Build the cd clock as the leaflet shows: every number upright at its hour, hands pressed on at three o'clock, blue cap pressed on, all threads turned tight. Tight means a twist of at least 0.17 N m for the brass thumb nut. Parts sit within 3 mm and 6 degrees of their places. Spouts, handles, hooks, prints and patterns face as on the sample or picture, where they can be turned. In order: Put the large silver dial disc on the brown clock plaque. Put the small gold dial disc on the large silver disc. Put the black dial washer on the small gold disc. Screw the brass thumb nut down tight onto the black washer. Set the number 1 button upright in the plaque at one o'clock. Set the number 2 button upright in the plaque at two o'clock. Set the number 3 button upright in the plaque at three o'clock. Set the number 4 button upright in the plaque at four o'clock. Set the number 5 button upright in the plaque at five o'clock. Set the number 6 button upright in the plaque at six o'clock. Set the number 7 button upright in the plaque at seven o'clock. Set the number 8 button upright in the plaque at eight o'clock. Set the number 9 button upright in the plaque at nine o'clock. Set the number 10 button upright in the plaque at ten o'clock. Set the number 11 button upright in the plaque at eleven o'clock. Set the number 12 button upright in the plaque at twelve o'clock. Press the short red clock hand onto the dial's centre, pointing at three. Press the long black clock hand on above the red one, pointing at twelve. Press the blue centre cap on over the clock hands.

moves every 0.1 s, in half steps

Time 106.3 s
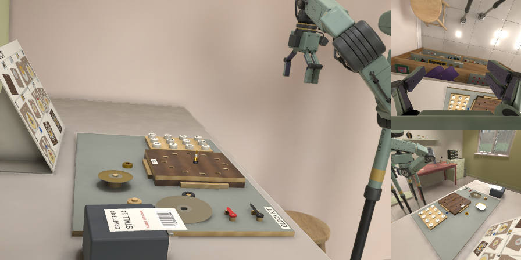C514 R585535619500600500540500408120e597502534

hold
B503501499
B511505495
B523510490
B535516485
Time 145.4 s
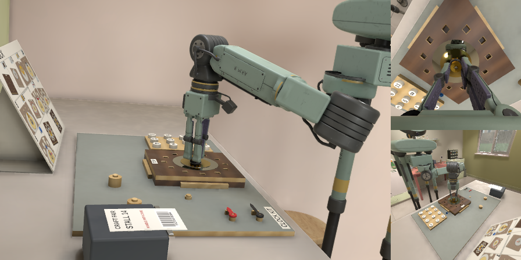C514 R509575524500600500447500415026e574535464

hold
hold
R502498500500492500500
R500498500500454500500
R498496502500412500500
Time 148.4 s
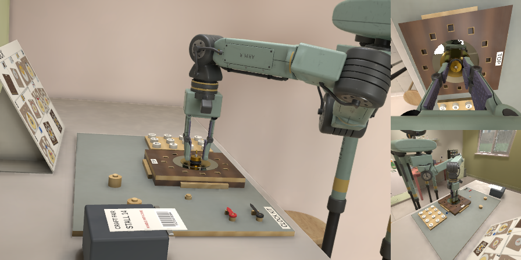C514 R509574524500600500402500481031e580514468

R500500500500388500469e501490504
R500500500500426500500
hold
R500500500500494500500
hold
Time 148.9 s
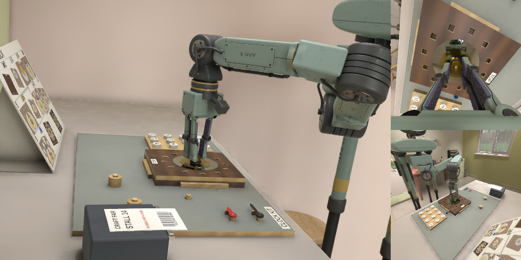C514 R509574524500600500419500441023e580512469

hold
R500500500500510500500
R500502500500548500500
R500504500500590500500e490542487
R500504500500614500500
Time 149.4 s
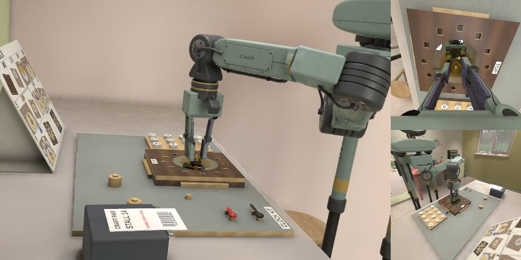C514 R509574524500600500402500478023e579516468

R500504500500620500500
R500504500500622500500
R500504500500620500500e485550490
R500504500500620500500
R500504500500622500500e494520497
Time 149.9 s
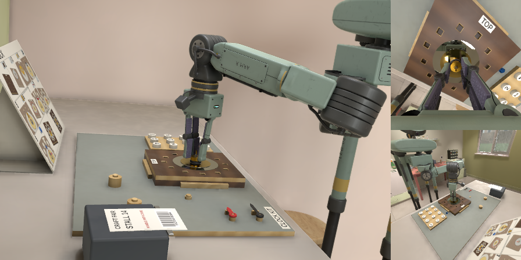C514 R509575524500600500433500574023e576528465

R500504500500620500500e498508500
R500504500500620500500e500508498
R500504500500622500500e502498500
R500504502500620500500
R500504502500622500500e500500500
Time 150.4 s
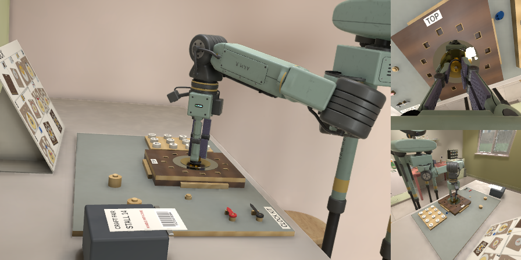C514 R509575524500600500531500595023e576528465

R500504502500620500500e500500500
R500504502500620500500e502494500
R500504502500620500500e502496500
R500504502500622500500
R500504502500624500500e500500500
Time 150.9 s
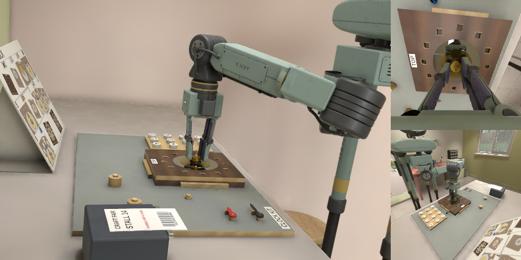C514 R509575524500600500598500520023e575528465

R500504502500620500500e500500500
R500504502500622500500e498504500
R500504502500620500500e500500500
R500504502500622500500
R500504502500622500500e502496500
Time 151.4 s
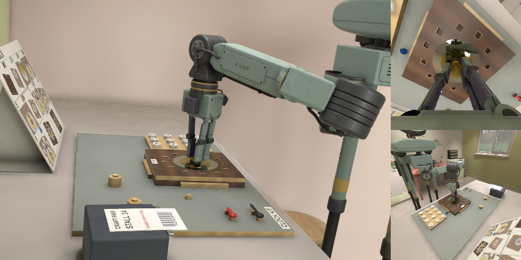C514 R509575524500600500566500425023e575529465

R500504502500622500500e502500498
R500504502500622500500e500506498
R500504502500622500500e502500498
R500504500500620500500
R500504500500614500500e496516498
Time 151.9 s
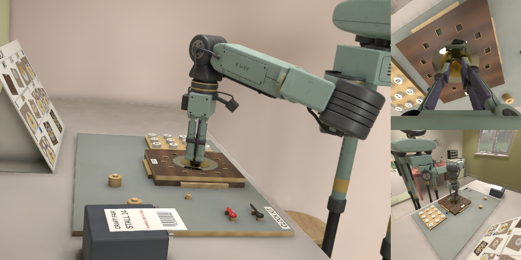C514 R509575524500600500477500403023e575529465

R500504500500574500500
R500504502500530500500
hold
hold
R500504500500500500510
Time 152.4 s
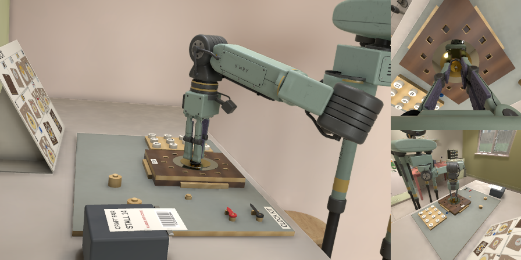C514 R509575524500600500447500415023e575531465

R500504500500500500508
hold
hold
R500500500500492500500
R500498500500454500500
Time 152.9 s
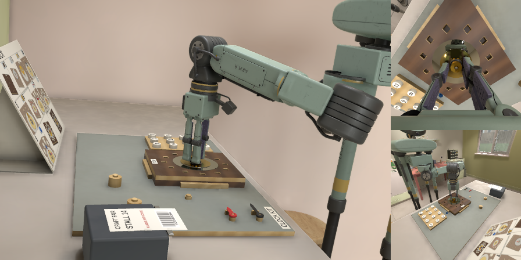C514 R509575524500600500451500413031e575531465

R500496500500410500500
R500496500500386500500
R500498500500382500500
R500500500500380500500
R500500500500380500500
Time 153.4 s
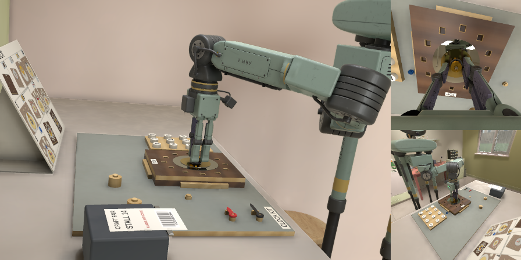C514 R509575524500600500537500407031e577522466

R500500500500382500500
R500500500502382500500e509472507
R500500500502382500500e508486503
R500500498500380500500e502500500
R498500498500378500500e500500500
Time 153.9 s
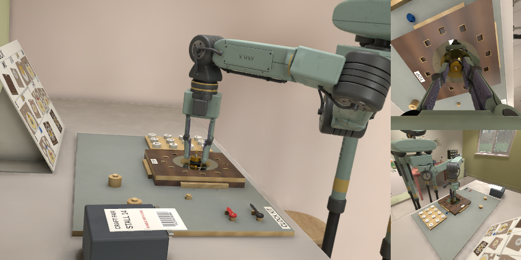C514 R509575524500600500600500496031e579516468

R498500500500382500500e498504498
R500500500500380500500e500498500
R502500500500382500500e500504500
R502500500500378500500e502500500
R500500500500378500500e500504498
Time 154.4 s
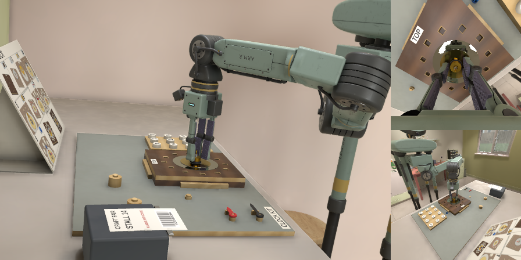C514 R509575524500600500552500585031e579516467

R500500500500380500500e500498500
R500500500500382500500e500504498
R500500498500380500500e502500500
R500500500500380500500e500504498
R500500500500380500500e500498500
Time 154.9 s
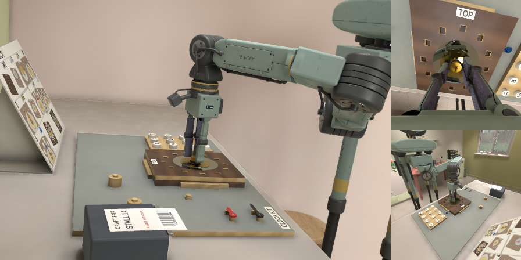C514 R509575524500600500453500588031e579517467

R500500502500380500500e502492502
R500500500500378500500e502498500
R502500500502378500500e502500500
R500500500502378500500e500504498
R500500500500382498500
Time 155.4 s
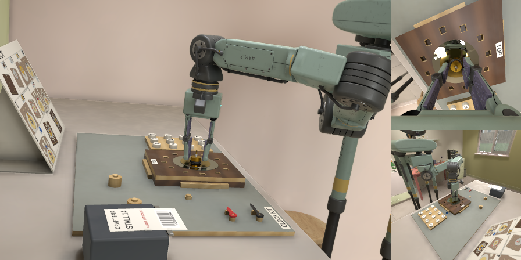C514 R509575524500600500400500501031e580516467

R500500502500380498500e504466513
R500500500500388500469
R500500500500424500500
hold
hold
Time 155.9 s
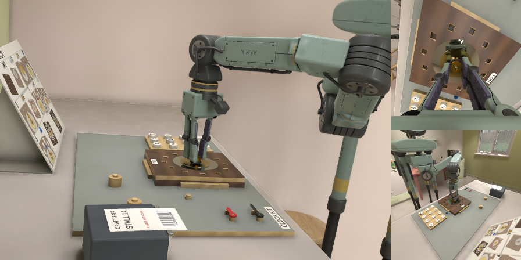C514 R509575524500600500419500441023e581509470

hold
hold
R500500500500508500500
R500502500500546500500
R500504500500590500500
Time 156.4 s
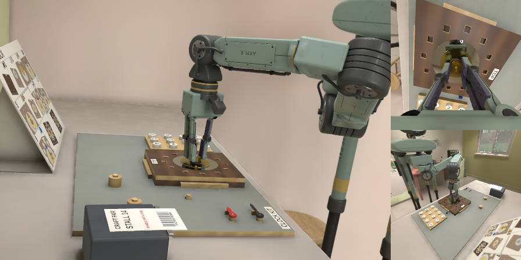C514 R509575524500600500412500452023e581510470

R500504500500614500500e488554480
R500504500500618500500
R500504500502620500500
R500504500502622500500
R500504500502624500500
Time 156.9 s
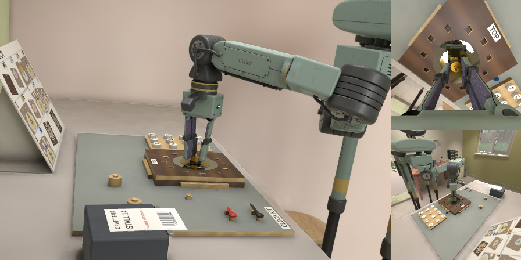C514 R509575524500600500419500559023e578522466

R500504500500624500500
R500504500500620500500
R500504500502620500500e499518496
R498504500502622500500
R498504500502620500500e504494500
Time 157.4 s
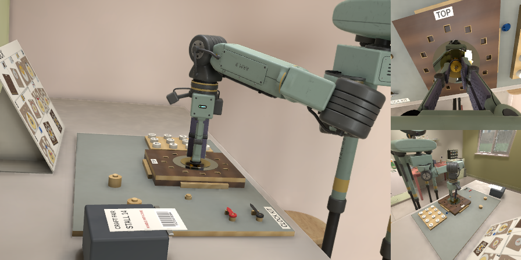C514 R509575524500600500511500599023e575529465

R498504502502622500500
R500504502502620500500e500502500
R500504502502620500500e504498499
R500504502502620500500
R500504502500620500500e500502500
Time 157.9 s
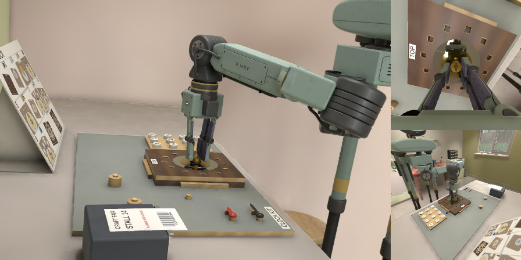C514 R509575524500600500591500540023e576528465

R500504502500622500500e500500500
R500504502500622500500
R500504502500620500500e500500500
R500504502500620500500
R500504502500622500500e502496500
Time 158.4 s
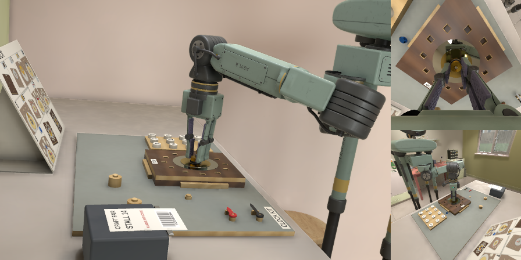C514 R509575524500600500586500449023e575529465

R500504502500622500500e500500500
R500504502500622500500e498504500
R500504502500620500500e500500500
R500504500500620500500e500502500
R500504500500618500500
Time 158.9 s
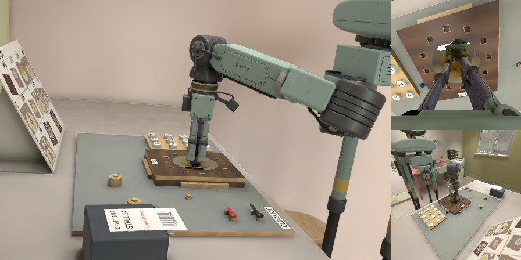C514 R509575524500600500488500401023e575529465

R500504500500612500500
R500504500500574500500
R500504500500532500500
hold
hold
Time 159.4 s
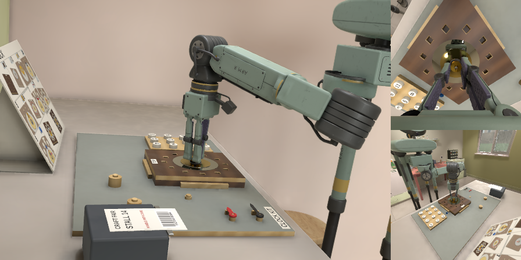C514 R509575524500600500447500416023e574533465

R500504500500500500510
R500504500500500500508
hold
hold
R500498500500492500500
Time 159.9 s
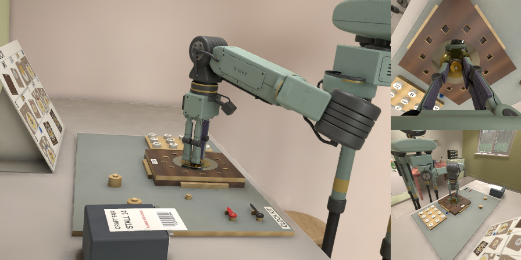C514 R509575524500600500446500416031e574534465

R500498500500450500500
R500496500500404500500
R500498500500380500500
R500498500500376500500e515452506
R500500500500372500500
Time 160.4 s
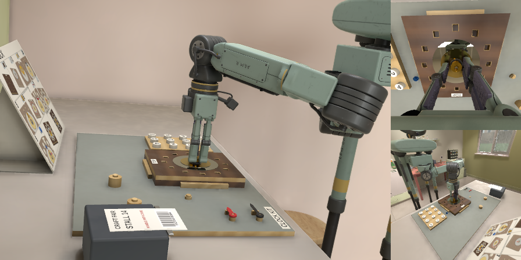C514 R509575524500600500531500405031e576526465

R500500500500372500500
R500500500502376500500
R498500500502382500469
R500498500500424500500
R500500500500470500500
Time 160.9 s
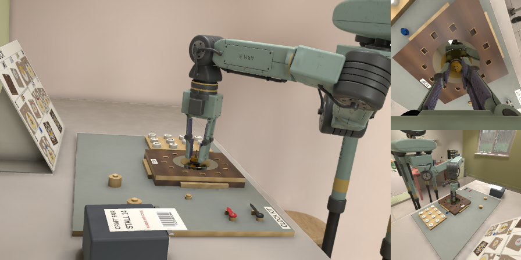C514 R509575524500600500593500463024e579516468

hold
hold
hold
R500500500500508500500
R500502500500550500500
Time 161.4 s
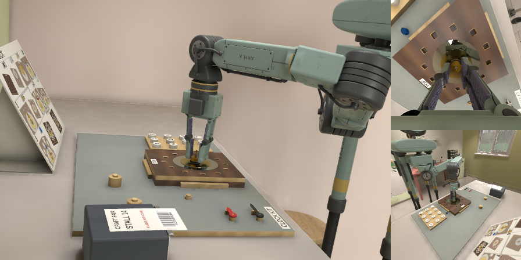C514 R509575524500600500592500461023e579516468

R500504500500596500500e491534491
R500504500500622500500
R500504500500626500500
R500504500500628500500
R500504500500628500500
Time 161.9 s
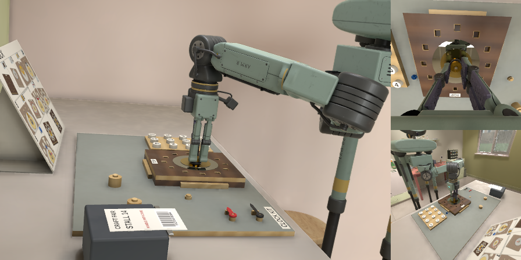C514 R509575524500600500514500401024e577526465

R500504500500632500500
R498504500500624500500
R502504502500582500500
R500504502500536500500
hold
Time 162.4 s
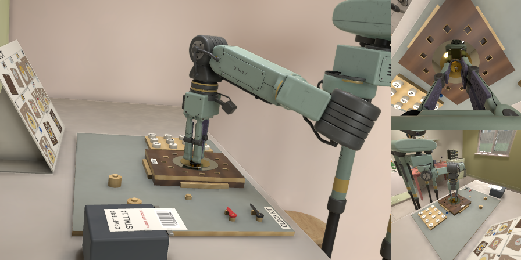C514 R509575524500600500448500415023e574534465

R500502500500504500500
R500502500500502500510
R500502500500502500508
hold
hold
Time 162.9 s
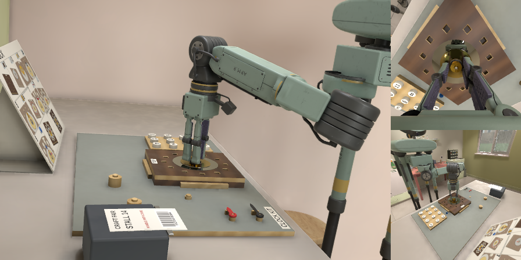C514 R509575524500600500447500415031e574534465

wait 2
R500488500
R500474500
R500462500
R500458504500496500500e497468508
R491454525500472500500
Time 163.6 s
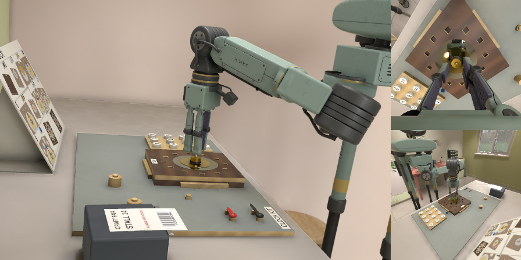C514 R509569524500600500447500415031e574530465

R481456552500442500500
R471470583500414500500
R465486604500398500500
R461496614500392500500
R461500616500392500500e423442571
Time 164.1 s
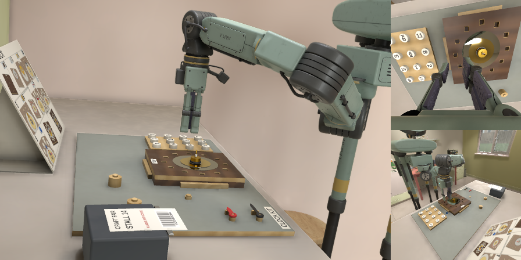C514 R503562542500600500508500400031e559513477

R461510614502392500500e413482568
R462520610502394500500e405520565
R465538598502390500500e414536560
R471552585500388502500e435522554
R483558554500398502500e456530533
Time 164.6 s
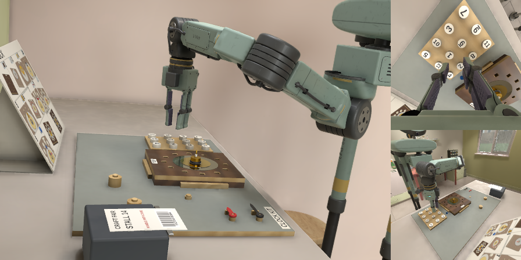C514 R494567570501600500586499449031e538514494

R493550525502418502500e476530511
R497534508502448500500
R498514502502478500500
R500502500
hold
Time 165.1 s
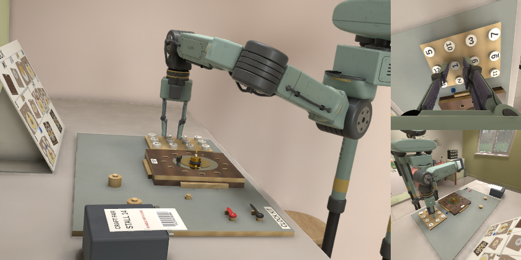C514 R492576575500600500600500496031e535518496

hold
hold
R496504498500490500500
R495508495500482500500
R497512496498486500500
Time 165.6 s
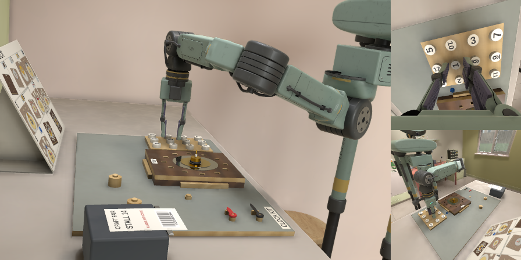C514 R491577575500600500600500502031e535518495

R498514498
R500514502
R500512502502500500469
R500508500
hold
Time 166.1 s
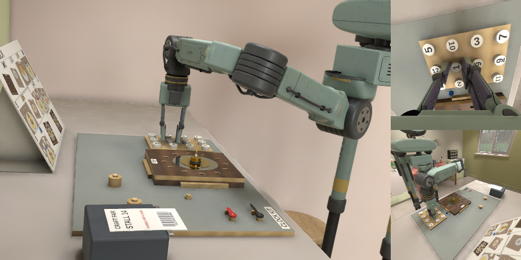C514 R491579575500600500600500505029e535519495

hold
R500500500
hold
R500498500
R500484500
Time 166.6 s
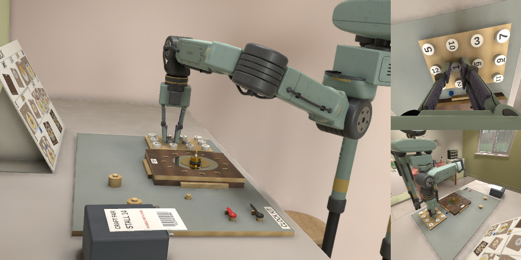C514 R491580574500600500600500505021e535519495

R500470496
R501458480
R499456458
R498464423
R499478395498502500500
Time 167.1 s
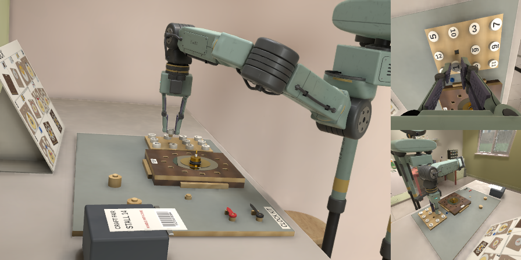C514 R491570566500600501600500505021e541516491

R497490377
R498498375
R498502385500502500500
R499506399
R500514423
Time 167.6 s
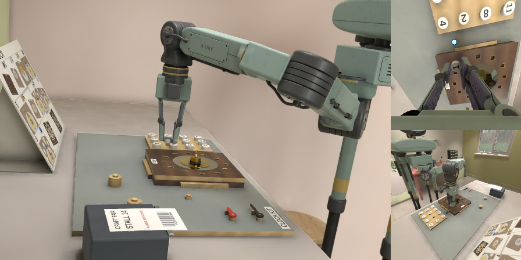C514 R491569539500600501600500503021e557520476

R498520451
R499516478
hold
hold
hold
hold
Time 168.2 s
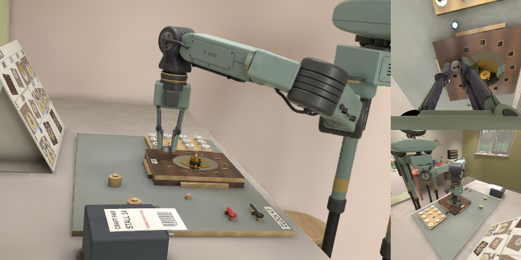C514 R490572530500600500600500503021e560522473

R500506500
R500512500
R500516500
R500520500
R502528500
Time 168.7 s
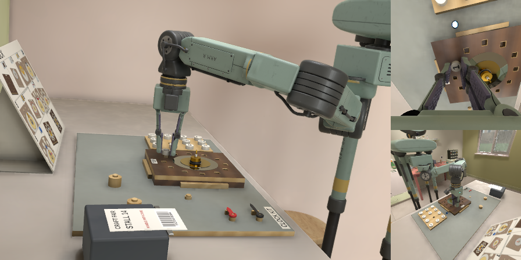C514 R490575530500600500600500503021e560523473

R500540500
R500534500
hold
R500520500
R500508500
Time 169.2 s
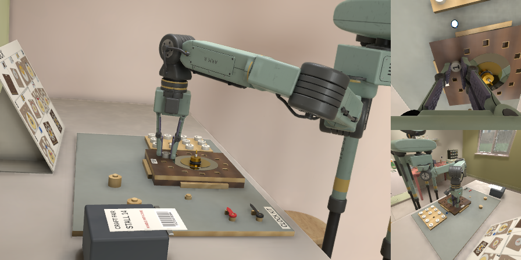C514 R491577530499600500600501503021e560524473

R500506500
hold
hold
R500504500500500498510
R500504500500500498508
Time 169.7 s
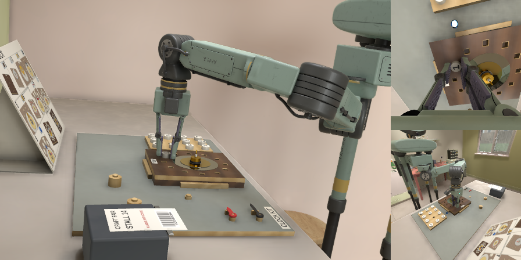C514 R491577530499600500600501503022e560524473

hold
R500502500
R500494500
R500480500
R501468510500486500500
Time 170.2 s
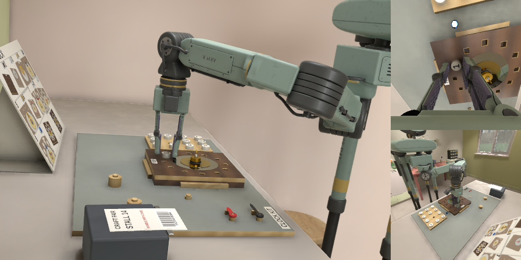C514 R491574530500600500600500504029e560523473

R502466529500460500500
R505474553500430500500
R509486576500408500500
R513496592500396500500
R512502596500394500500e459472541
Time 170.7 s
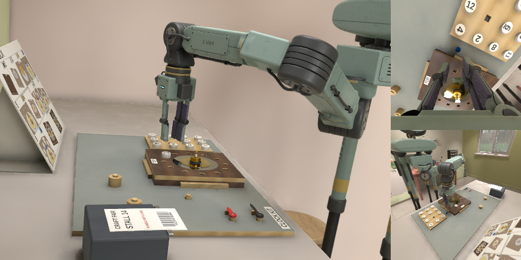C514 R492570544500600500580500560029e555512480

R511508592500392500500e447508534
R508516580502392500500e442538527
R506522561502398500500e455534521
R505526541502410500500e474512517
R503524521500436500500e491496511
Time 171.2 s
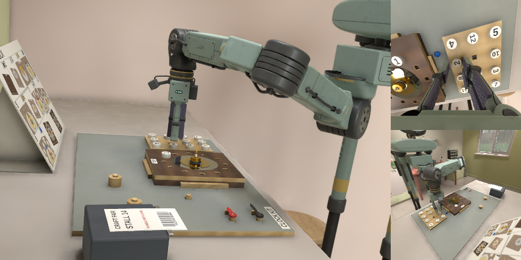C514 R494574563500600500504500600029e544516487

R501514506500466500500
hold
hold
hold
R498504500
R496508498
